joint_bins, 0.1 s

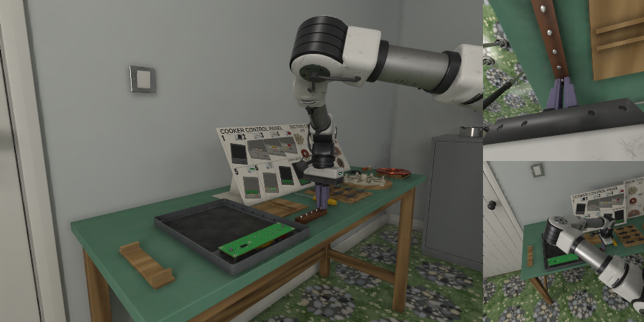R joints -19 106 112 117 85 63 -157, 593 -240 30, -1 0 -100, 90 -44 0, 6. Torso joints 606. Base. Camera 529 595 299, 36 -92 -16, -93 -37 -2

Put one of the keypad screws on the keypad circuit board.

128 129 127 128 127 128 128 0 128 128 128 128
